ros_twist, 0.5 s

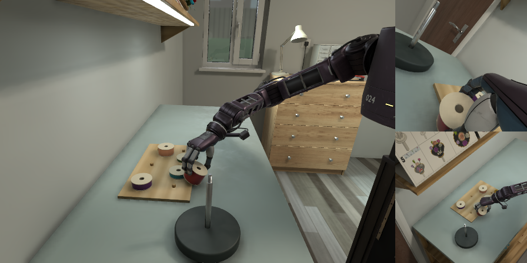R 568 -35 44, 22 24 -95, 76 57 32, 51, tips 13 7 104, 20 70 105, 5 70 105, -8 34 53, -18 33 48. Base. Camera 592 550 397, -4 -93 -37, -100 3 2

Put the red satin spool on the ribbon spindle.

twist: {linear: {x: -0.006, y: 0.066, z: 0.152}, angular: {x: 0.08, y: 0.17, z: -0.09}}
gripper: {position: 0.036}
thumb: {thumb_x: -0.001, thumb_y: 0.002, thumb_z: 0.000}
index: {index_x: 0.000, index_y: -0.005, index_z: -0.001}
middle: {middle_x: 0.000, middle_y: -0.006, middle_z: -0.001}
ring: {ring_x: 0.000, ring_y: 0.000, ring_z: -0.007}
little: {little_x: 0.001, little_y: 0.000, little_z: -0.006}
cmd_vel: {linear: {x: 0.000, y: 0.000}, angular: {z: 0.000}}
